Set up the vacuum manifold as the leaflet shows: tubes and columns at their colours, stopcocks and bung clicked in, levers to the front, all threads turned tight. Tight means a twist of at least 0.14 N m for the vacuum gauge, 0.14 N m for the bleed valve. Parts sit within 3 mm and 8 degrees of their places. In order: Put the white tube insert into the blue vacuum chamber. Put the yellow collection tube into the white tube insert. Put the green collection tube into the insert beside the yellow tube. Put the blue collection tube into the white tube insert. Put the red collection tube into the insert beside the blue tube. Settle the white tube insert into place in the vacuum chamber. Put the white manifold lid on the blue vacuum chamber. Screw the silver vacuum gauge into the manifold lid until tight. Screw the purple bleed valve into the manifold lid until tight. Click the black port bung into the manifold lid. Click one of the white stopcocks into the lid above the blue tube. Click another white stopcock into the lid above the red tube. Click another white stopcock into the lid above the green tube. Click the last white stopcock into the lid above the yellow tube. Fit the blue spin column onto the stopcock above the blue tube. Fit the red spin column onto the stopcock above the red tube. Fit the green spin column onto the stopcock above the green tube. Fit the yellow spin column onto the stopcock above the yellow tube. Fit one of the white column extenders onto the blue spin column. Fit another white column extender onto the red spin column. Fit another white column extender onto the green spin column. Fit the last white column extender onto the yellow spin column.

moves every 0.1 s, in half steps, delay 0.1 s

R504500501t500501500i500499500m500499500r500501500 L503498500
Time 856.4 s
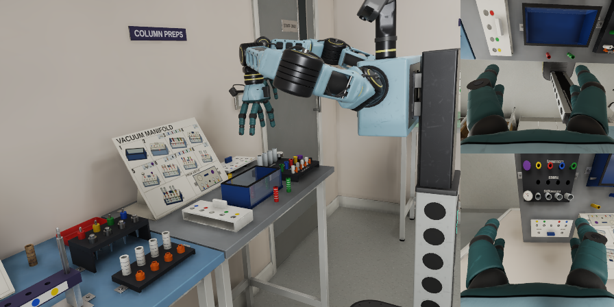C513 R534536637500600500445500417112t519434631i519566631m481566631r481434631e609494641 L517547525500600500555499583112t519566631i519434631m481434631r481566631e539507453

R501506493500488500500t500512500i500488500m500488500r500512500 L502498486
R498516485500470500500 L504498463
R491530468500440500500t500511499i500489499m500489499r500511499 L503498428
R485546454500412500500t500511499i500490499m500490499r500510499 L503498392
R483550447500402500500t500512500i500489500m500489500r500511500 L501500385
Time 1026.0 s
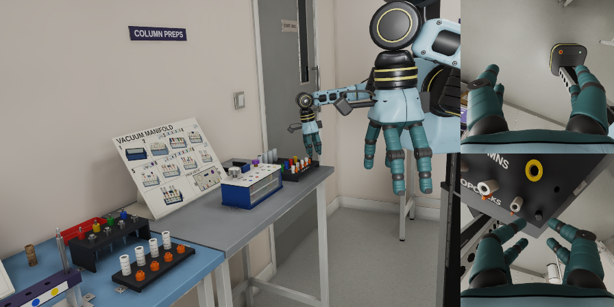C513 R580598620514599500493501600031t519476631i519524631m481524631r481476631e648534612 L563547387500600500503500600112t519566631i519434631m481434631r481566631e627526362

hold
hold
hold
R503500500t500504500i500495500m500495500r500504500
hold
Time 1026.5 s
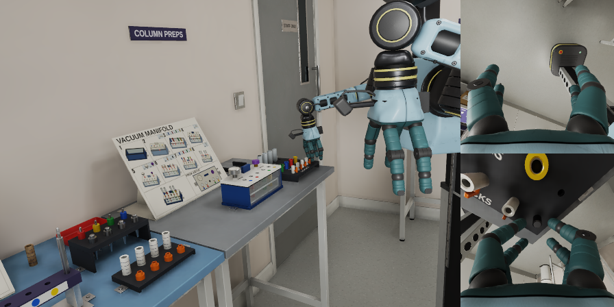C513 R580601620514599502491500600031t519477631i519524631m481524631r481476631e648534612 L563547387500600500503500600112t519566631i519434631m481434631r481566631e627526362

Rt500504500i500495500m500495500r500504500
Rt500504500i500495500m500495500r500504500
Rt500504500i500495500m500495500r500504500
Rt500504500i500495500m500495500r500504500
Rt500504500i500495500m500495500r500504500
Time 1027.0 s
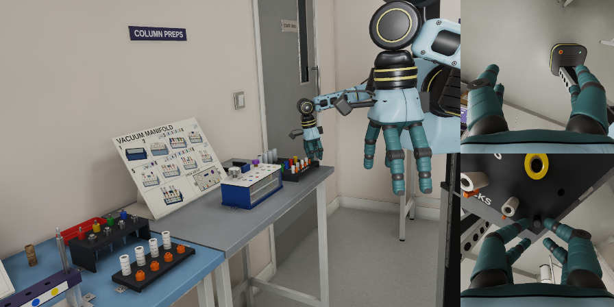C513 R581601620514599502491500600016t519483631i519516631m481516631r481483631e648534612 L563547387500600500503500600112t519566631i519434631m481434631r481566631e627526362

Rt500504500i500495500m500495500r500504500
Rt500504500i500496500m500496500r500504500
R500496500t500499500i500500499r500504500
R500478500t500503499i500495498m500496498r500503499
R498454496t500509496i500485493m500488494r500511495
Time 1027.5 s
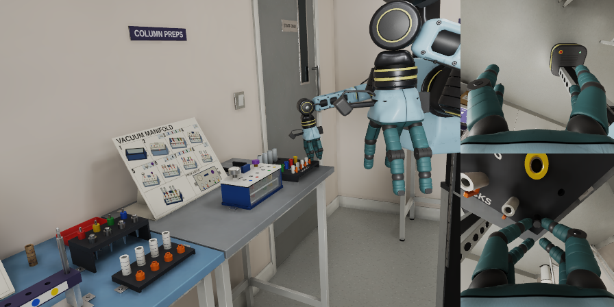C513 R580601620514599502491500600012t519486631i519514631m481510631r481488631e648534612 L563547387500600500503500600112t519566631i519434631m481434631r481566631e627526362

R486430479t500515493i500477489m500480489r500518490e493502502
R470416459t500516493i500475488m500481490r500519490e474500508
R445418432r500516491
R427432408499502499500
R414452393i500476487
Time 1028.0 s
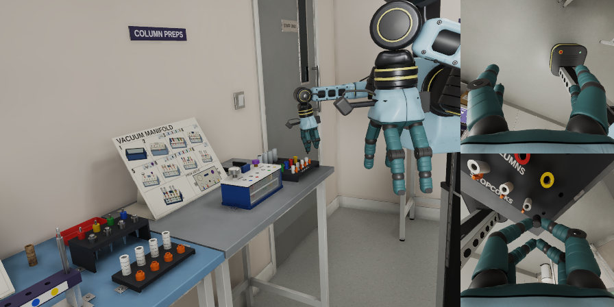C513 R574585612513599502491499600007t519488630i519511631m481504628r481493628e641532614 L564547387500600500503500600112t519566631i519434631m481434631r481566631e627526362

R409468386
R407480382
R407486382499502501500
R409490380
R407490379
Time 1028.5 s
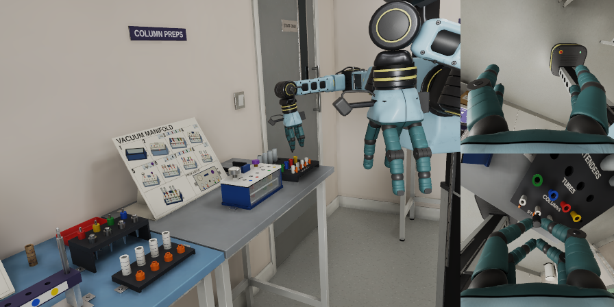C513 R554579588514599502492499600007t519488630i519511631m481504628r481493628e613521616 L563547387500600500503500600112t519566631i519434631m481434631r481566631e627526362

R407492379e363454455
R407492379497502503500e369454442
R406494380
R409498383497502503500
R415506391499502501500
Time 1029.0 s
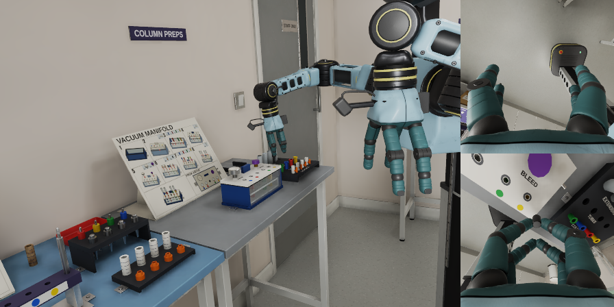C513 R533578563514599502493499600007t519488630i519511631m481504628r481493628e585512604 L563547387500600500503500600112t519566631i519434631m481434631r481566631e627526362

R429514406
R451522435
R474526463
R491518486
hold
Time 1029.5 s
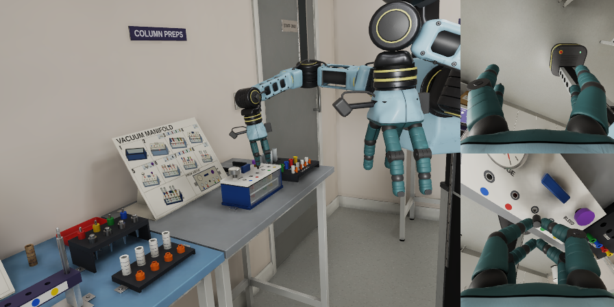C513 R520582547515599502494499600007t519488630i519511631m481504628r481493628e572513592 L563547386500600500503500600112t519566631i519434631m481434631r481566631e627526362

hold
hold
R501500501499500501500
hold
R501500501
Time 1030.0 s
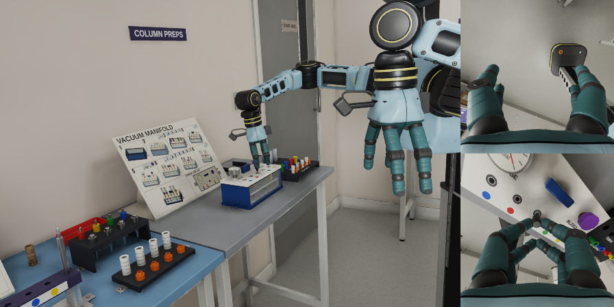C513 R520582547514599501494500600007t519488630i519511631m481504628r481493628e572513592 L563547386500600500503500600112t519566631i519434631m481434631r481566631e627526362

hold
R501504501503500500500
R499508501506500500500
R499512501506500500500
R500514500
hold
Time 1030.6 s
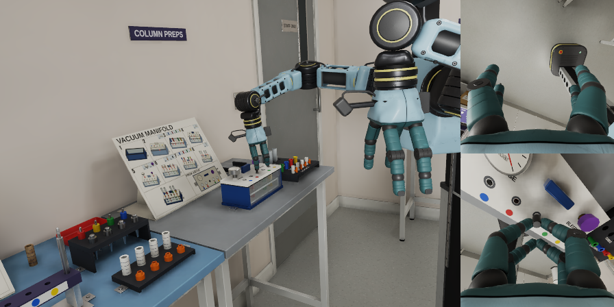C513 R519584547514599503494498600007t519488630i519511631m481504628r481493628e571514591 L563547387500600500503500600112t519566631i519434631m481434631r481566631e627526362

hold
R503506503
hold
hold
R503508503t500522489i500466478m500474482r500526483
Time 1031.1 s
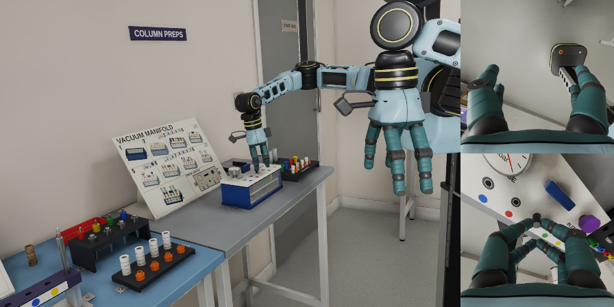C513 R519584547513599504494497600007t519488630i519511631m481504628r481493628e571514591 L563547386500600500503500600112t519566631i519434631m481434631r481566631e627526362

R503510503t500527483i500459468m500468473r500533474
R503514503t500528483i500459467m500467472
R501518501r500534473
R501522501t499528483i500456463m500466469r500536470
R501526501t499528483i500455462m500465468r500537469
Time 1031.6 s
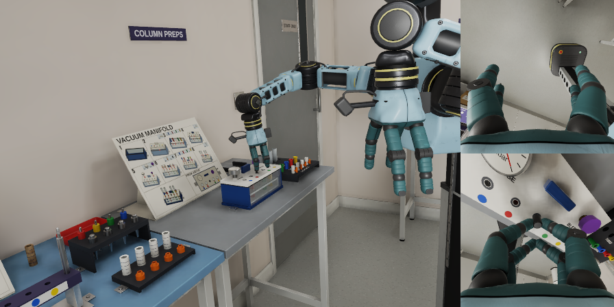C513 R520585547513599504494497600006t519490629i519512631m481503628r481493628e571514591 L564547386500600500503500600112t519566631i519434631m481434631r481566631e627526362

Rt500528482
Ri500454461
R499520501
R499516501
hold
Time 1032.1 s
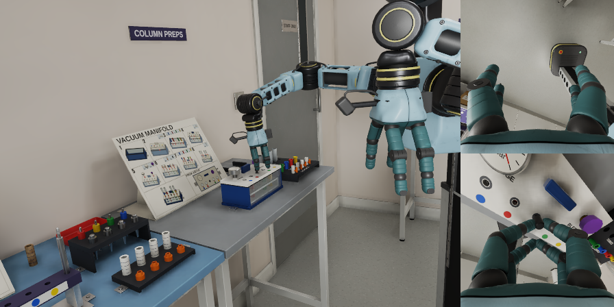C513 R520585547512599504494497600005t518492627i519514631m481503628r481494628e571514591 L564547386500600500503500600112t519566631i519434631m481434631r481566631e627526362

hold
R500510500t500524486i500455464m500467471r500535472
R500506500t500520490i500459471m500471477r500530478
R500502500t500517492i500463476m500475482r500526482
R500498500t500516493i500465479m500477484r500524485
